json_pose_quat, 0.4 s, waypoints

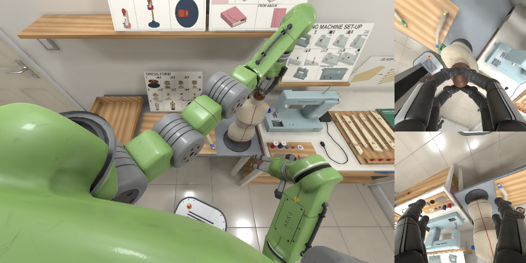R 371 -182 1101, 38 0 -93, 0 100 0, 126, tips 18 -74 147, 18 74 147, -18 74 147, -18 -74 147. L 651 -45 1220, -1 0 -100, 81 -59 -1, 0, tips 20 5 145, 18 -8 145, -18 -5 145, -18 7 146. Base. Camera 96 26 1658, 48 21 -85, 40 -92 0
{"right": {"position": [0.371, -0.182, 1.101], "rotation": [0.191, 0.000, 0.982, 0.001], "gripper": 0.126, "thumb": [0.018, -0.074, 0.147], "index": [0.018, 0.074, 0.147], "middle": [-0.018, 0.074, 0.147], "ring": [-0.018, -0.074, 0.147]}, "left": {"position": [0.651, -0.045, 1.220], "rotation": [0.001, -0.892, -0.451, 0.003], "gripper": 0.000, "thumb": [0.020, 0.005, 0.145], "index": [0.018, -0.008, 0.145], "middle": [-0.018, -0.005, 0.145], "ring": [-0.018, 0.007, 0.146]}, "base": [0.000, 0.000, 0.000]}

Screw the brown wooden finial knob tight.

{"left": {"position": [0.652, -0.045, 1.220], "rotation": [0.000, -0.972, -0.236, 0.002], "gripper": 0.020, "thumb": [0.019, 0.019, 0.146], "index": [0.018, -0.019, 0.146], "middle": [-0.018, -0.019, 0.146], "ring": [-0.018, 0.019, 0.147]}}
